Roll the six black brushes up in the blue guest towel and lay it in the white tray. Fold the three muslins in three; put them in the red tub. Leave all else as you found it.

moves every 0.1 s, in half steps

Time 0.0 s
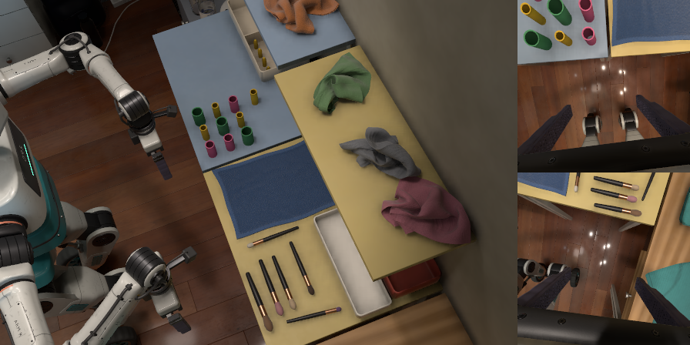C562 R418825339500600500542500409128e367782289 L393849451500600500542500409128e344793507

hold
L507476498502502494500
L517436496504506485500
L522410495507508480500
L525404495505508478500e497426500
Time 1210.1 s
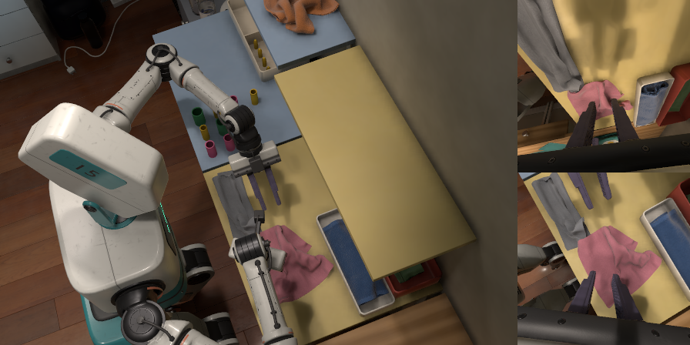C562 R469851374505597524596502473032e483788284 L472852414524582448595493532031e401799500

R490502539503472500500 L454500558506496505500
R490502539504472498500 L455504556506498505503
R491502542506474500500 L456508555506498505500
R491502542504474501500e511500533 L455508553505498507500
R492504540504474501500e510500532 L456510552505500507500
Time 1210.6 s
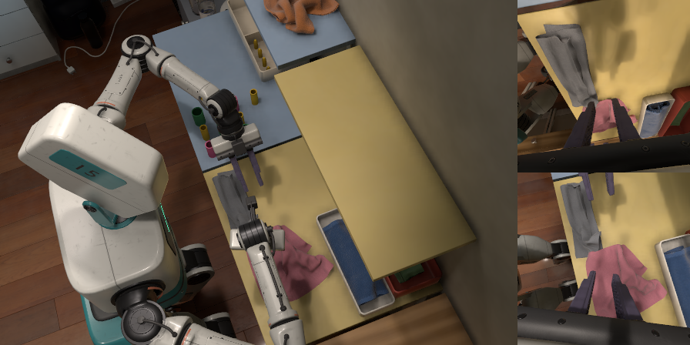C562 R467852385498596528600502499032e487789293 L460853429522585453594495535034e384796505

R492504540506476500500 L457512550506500505500
R490506539504478501500 L458514546506498505500
R490506539503478500500 L460514544506498505500
R492508538503478500500 L462514541506500505500
R493510533504480501500 L465516538506500505500
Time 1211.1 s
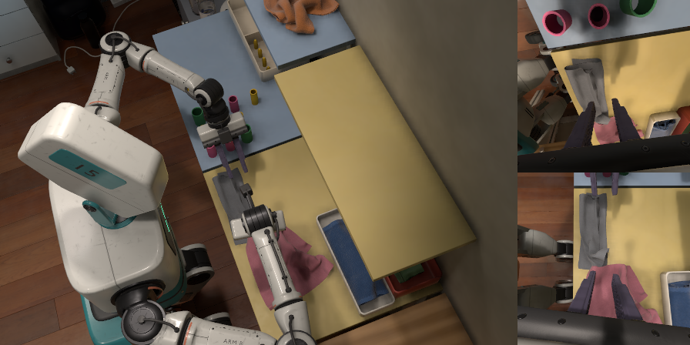C562 R464854396492595530598502521032e489791303 L448857442519589458594497535034e370794507

R494510532504484501500 L469516537506500505500
R494508529504484501500 L472516534505500507500
R495508527503486500500 L473516529503498505500
R495508525503488500500 L476514525505498504500
L487508515
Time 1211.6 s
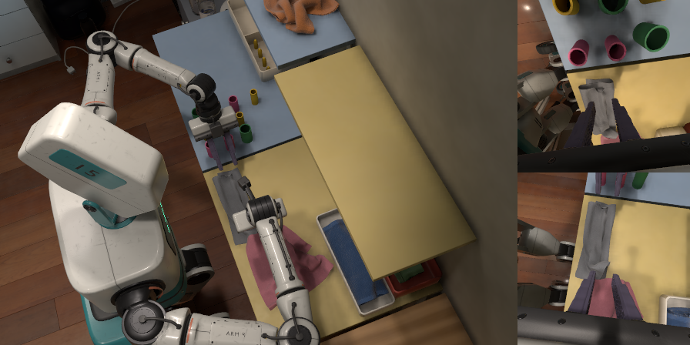C562 R463856403486594531594502535032e490794309 L441861450515591462593500536034e362792507

hold
R500500500501500498500 L500500500
hold
R500500500
R500500500500498500500
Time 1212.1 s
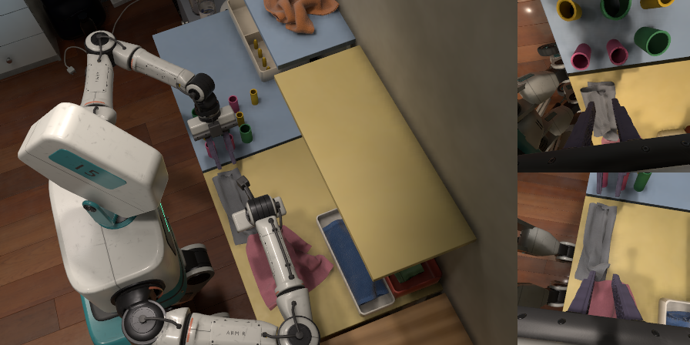C562 R462856404487594532593501536032e490794310 L440861451515591462593500536034e362792506

R502500501500490500500 L504498501497500500500
R503500505500480500500 L508498499496502499500
R504502508502472501500 L510496498494502498500
R502502507502470501500 L510496498494500498500
R502502507500474500500 L508498499494500498500
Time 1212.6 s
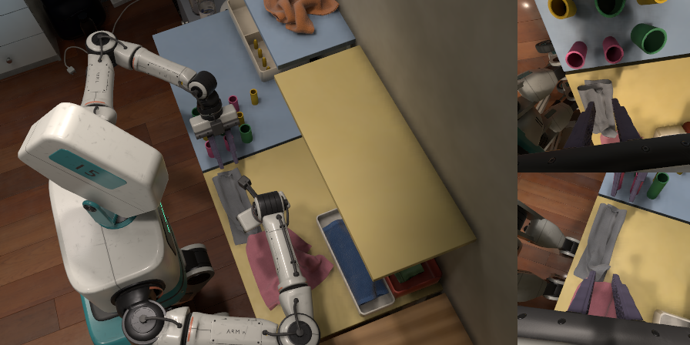C562 R463857405480594529585501553032e490795312 L442861451515590459594500535034e362793507

R502502507500478500500 L507498501
R500502506502480501500 L507498501496500499500
R502502504502480501497 L507496498496500499503
R502504504502480501500e500500516 L507496498496500499500
R500504506502478501500 L508498499495500496500
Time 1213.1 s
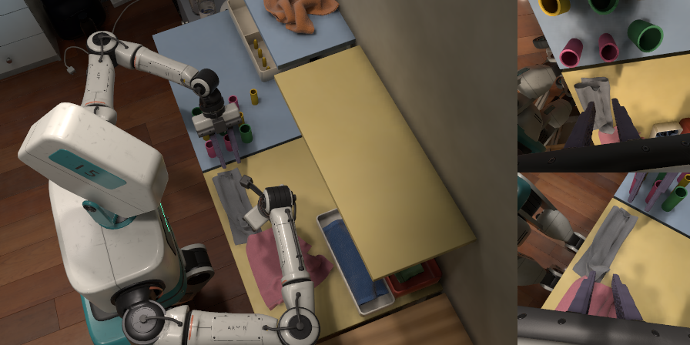C562 R463857407474593525572502569029e490796315 L444860450516588455594501535034e363793507

R500504506502478501500 L508498499494502498500
R499504504502478501500 L506498500496502499500
R502506504502476501500 L507498501496500499500
R500506506502476501500 L508496499496500499500
R500506506500478503500 L508496499494500498500
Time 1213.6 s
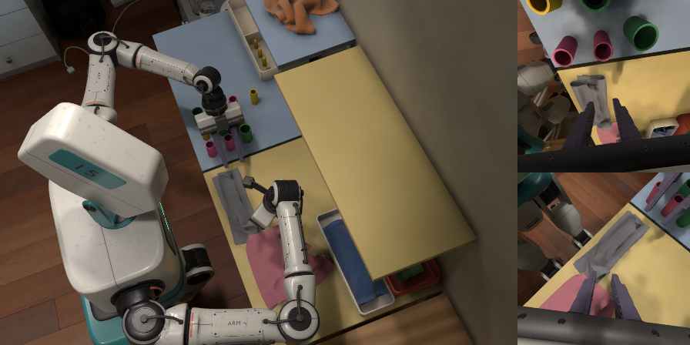C562 R464858408468593520557502582029e490797320 L446859450517585451594501534037e363793507

R500506506502478501500 L508498499
R499506504502476501500 L508498499496500499500
R499506504502476501500 L507496498494502498500
R499506504502476501500 L508498499494502498500
R499506504502476501500 L508498499494500498500
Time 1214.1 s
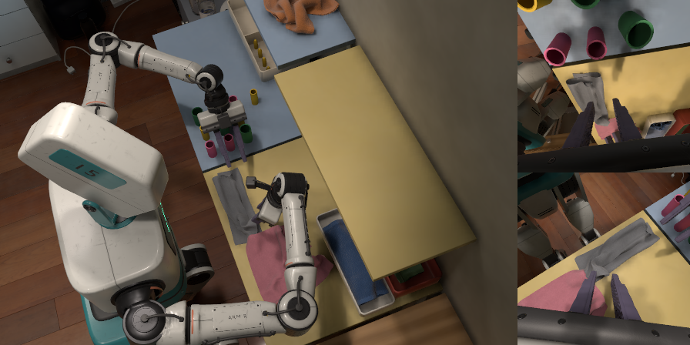C562 R463860409462592513535501594029e489799326 L448859450519582447594500533037e364794507

R499506504500478503500 L508498499
R499506504500478503500e497496521 L507496501496500499500
R499508504500478503500 L507496498494500498500e502494501
R499508504500478503497 L506498500496500499503e502492501
R499508502500480503500 L507496501497500497500e503498500
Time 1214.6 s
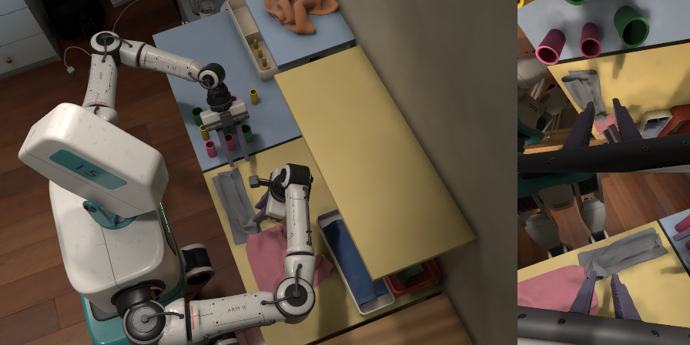C562 R463862410458591504514502599029e488800332 L450858450520580443594500534037e365793507

R497508503502480504500 L507498498496502499500
R497510503502480504500 L507498498496500499500
R497510503500480503500 L507496501496500499500
R497512503499476504500 L507496501494500498500
R496516505499472507500 L511496499494500498500
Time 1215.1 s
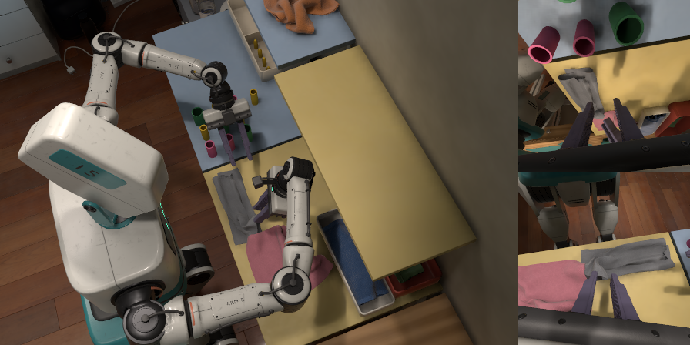C562 R462865411454589496494502600026e486801339 L452857450521577439594501533040e366794507

R496516505499474507500 L511498499494500498500
R497514503500478506500 L507498498494502498500
R499508502500486503500 L503498500
hold
hold
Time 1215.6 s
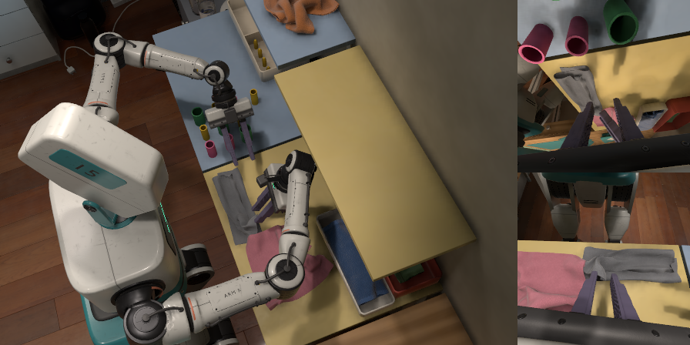C562 R462868412451586487477501597026e483803346 L454856450521574436595500532040e367795507

hold
R498502499
R497506500
R496508499
R494510500
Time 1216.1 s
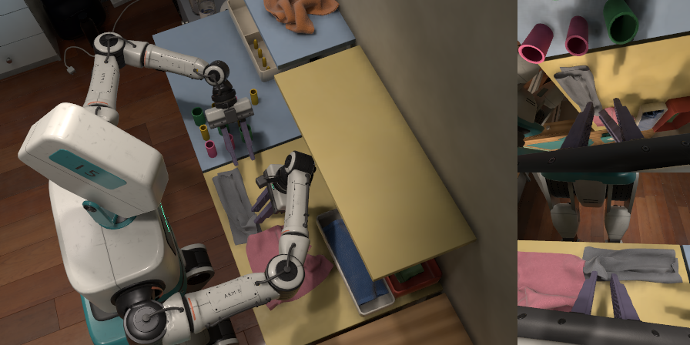C562 R461869412452587487477501597026e483804346 L454856450521574437595500532040e367795507

R494510500
R494510500
R496508499
R496506499
hold
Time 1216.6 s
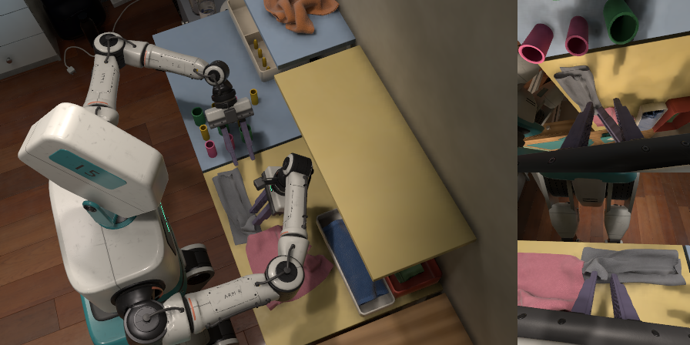C562 R460871412452587488477501597026e482805346 L454856450521574437595500532040e367795507

hold
hold
R500500500500500500496
hold
hold
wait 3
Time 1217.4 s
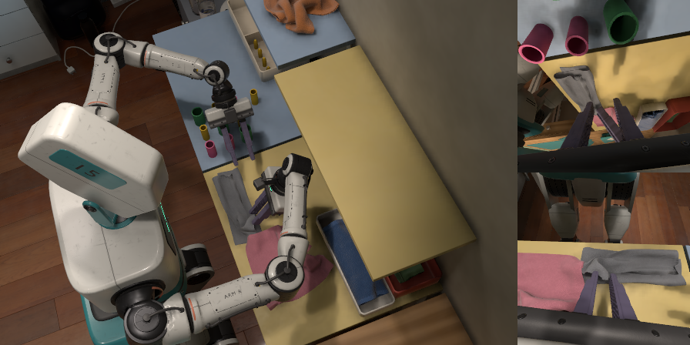C562 R460871412452587488477501597022e482805346 L454856450521574437595500532040e367795507

R500500500500500500495
hold
R500500500500500500495
hold
hold
hold
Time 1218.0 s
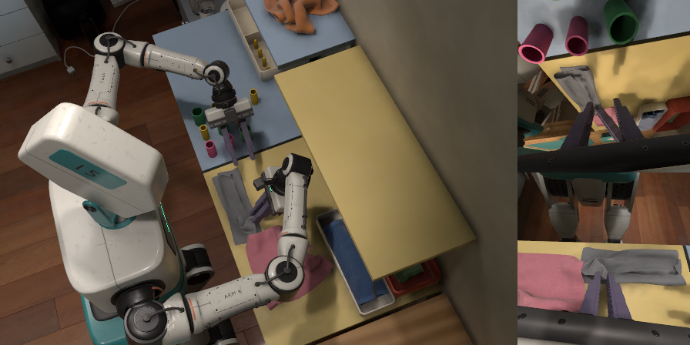C562 R460871412452587488477501597012e482805346 L454856450521574437595500532040e367795507

R500500500500500500496
hold
hold
hold
R500500500500500500497
hold
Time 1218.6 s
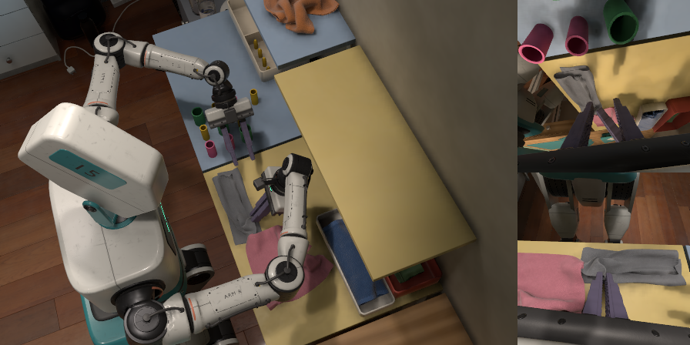C562 R460871412452587488477501597006e482805346 L454856450521574437595500532040e367795507

hold
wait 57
R501496498501502496500
R503490500501502490500 L503500500
R503486500502502486500 L503500500498500499500
R503484500503504484500
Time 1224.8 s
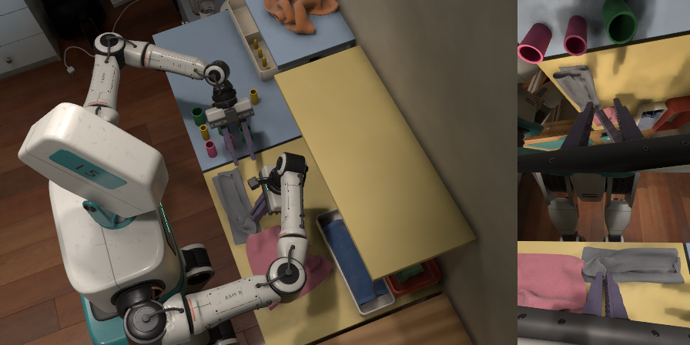C562 R460869412459590489479502598006e484803344 L454856450522574436595500532040e367795507

R506482500503506484500 L500500503497500500500
R506480500503506484500e510472485 L502500501497500500500
R506478500503508484500
R505476497502510486500 L502500501498500499500
R505474497502510488500 L502500501497500497500
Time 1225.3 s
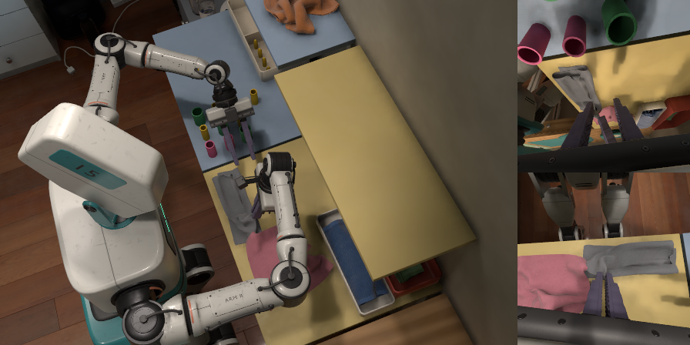C562 R461864411471595494486502599006e486797340 L455856450522573435595500532040e367795507

R507472498502510488500 L502500501496498499500
R504472498501512490500
R504470498501514493500 L502500501497500500500
R505468497502518494500 L503500500496500499500
R507468495502520494500 L503500500497500497500
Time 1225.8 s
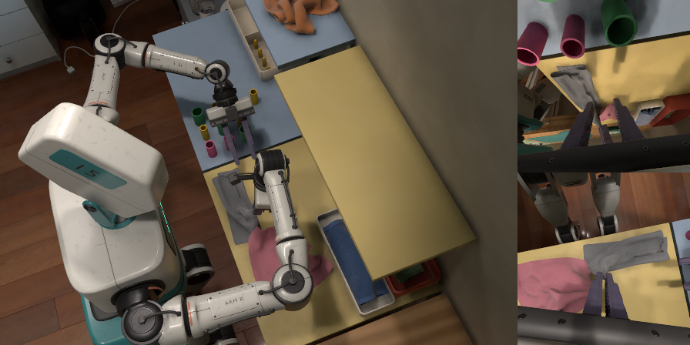C562 R463855410479598500501500600006e488791337 L455856450523570432595501533040e366795507

R508468496503522497500 L502500501497500497500
R510466498503524497500 L502500501496500499500
R508464496503524497500e506474481
R508464496503524497500 L503500500497500500500
R510462498504526498500 L502500501497500497500
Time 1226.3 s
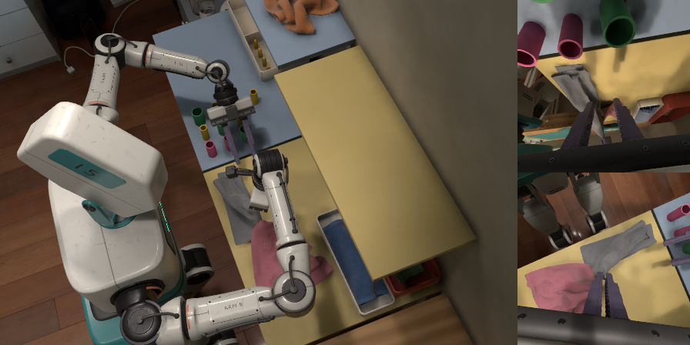C562 R466845410483598507524497597006e489785331 L456856450524567430595500533040e367795507

R508462499504524498500 L502502501497500497500
R508458499504522498500 L502500501496500499500
R507456498503522500500
R507456498503520503500 L502498501497500500500
R506456500503518503500 L503498500496500499500
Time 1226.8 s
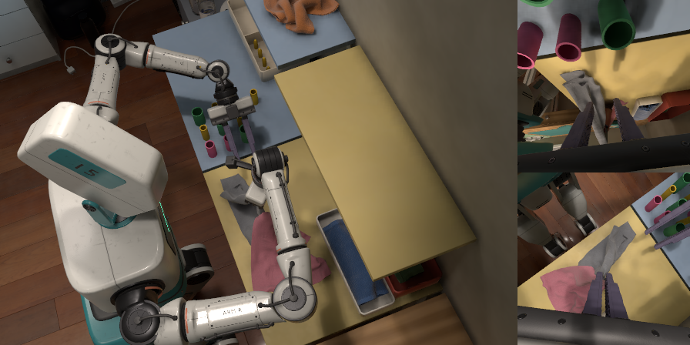C562 R468833409486598514543493590006e490780327 L456856451524565428595501533040e367796506

R506456500502518504500 L503500500
R504456498502518504500e498476490 L502502501498500499500
R504456501503516505500e498476487 L502500501498500499500
R504458501503516505500 L502500501498500499500
R503462500502514507500 L502500501497500500500
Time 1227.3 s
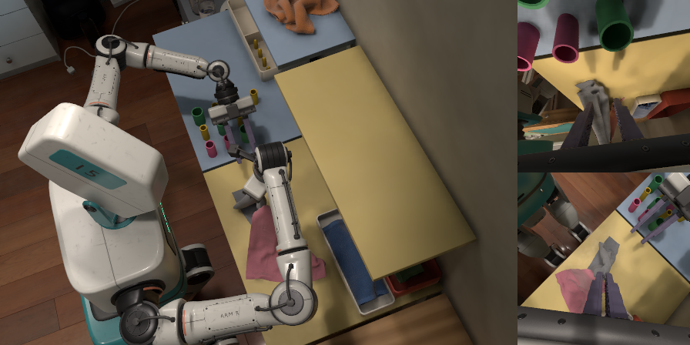C562 R469822409484597519558493581006e489775324 L457856451525563427595500533040e367797506

R503464500500512506500 L502500501497500500500
R503468500502512504500 L500500500498500499500
R502472501502510504500 L500500500498500499500
R502482501
hold
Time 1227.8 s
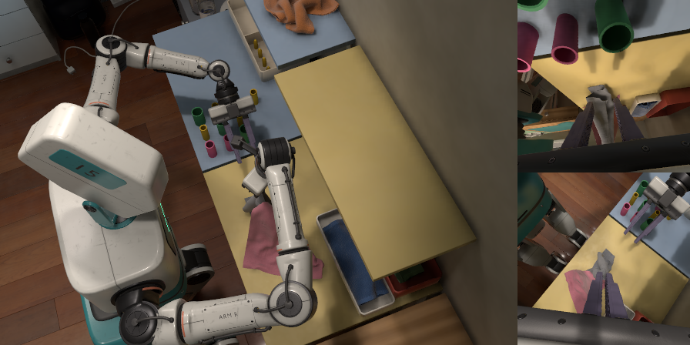C562 R469815409482596521564495577006e489772323 L457856451525562426595500533040e367797506

hold
hold
hold
hold
hold
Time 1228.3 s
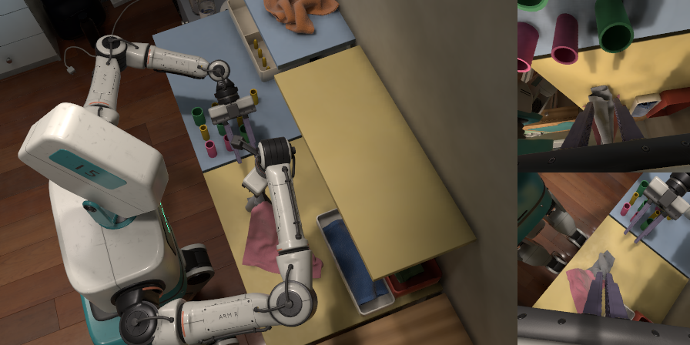C562 R470815409482596521564495577006e489772323 L457856451525562426595500533040e367797506

hold
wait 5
R498496499500494500500 L501500498500502500500
R497492500500486497500 L504498498498504499500
R496488502498480496500 L504498498497504500500
R493486502495476496500 L504498498497506500500
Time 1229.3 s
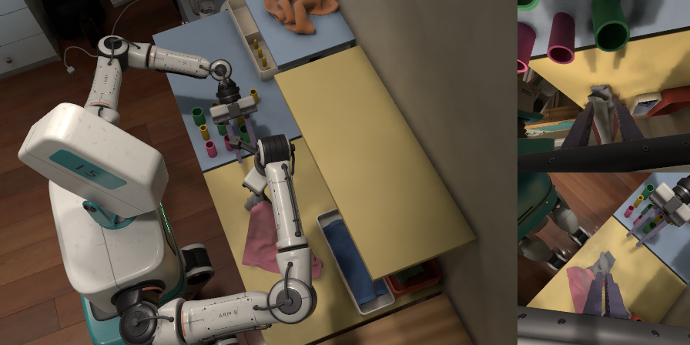C562 R469813409482596519557494582006e488771325 L457856451524561424595501531040e368798506

R493486502497472497500 L504498498497506500500
R494486500498470496500 L505496497497506500500
R494486500498470493500 L505496494497508497500
R493486502498468493500e492482522 L505498497497508497497
R496488502498472496500 L504498498497506500500
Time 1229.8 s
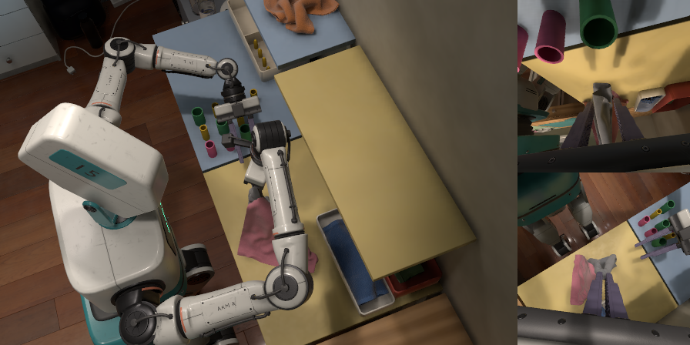C562 R467809410482598512531494595006e487768331 L459855450519559421597500524040e372799506

R497492500498480499500 L504498498497504500500
R498494499500482497500 L504498498498504499500
R497494500500482497500 L501500498500504500500
R499494502500482497500 L503498497499504502500
R499494502500482497500e494484508 L504498498497504500500
